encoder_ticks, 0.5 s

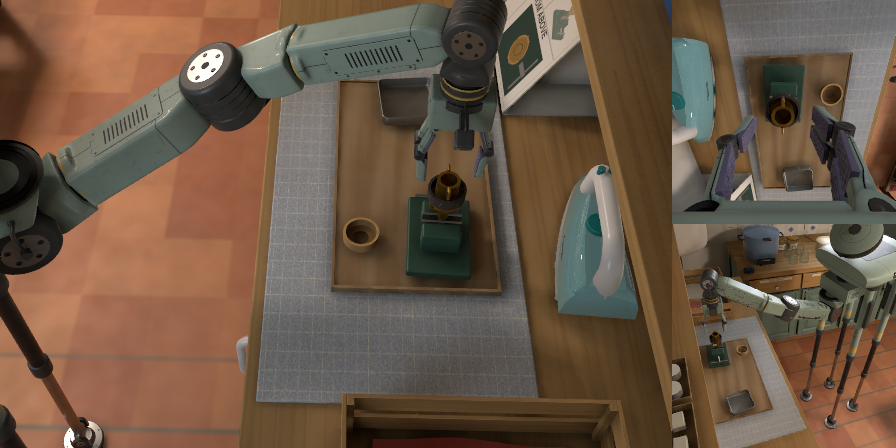R joints -12 115 79 41 81 115 76, 841 -108 196, 0 0 -100, -95 32 0, 69. Torso joints 618. Base. Camera 462 -837 1101, 17 58 -79, 96 -26 1
1907,3354,2949,2510,2971,3360,2917,69,618,0,0,2048

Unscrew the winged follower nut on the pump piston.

1881,3326,2947,2564,2968,3335,2892,46,618,0,0,2048
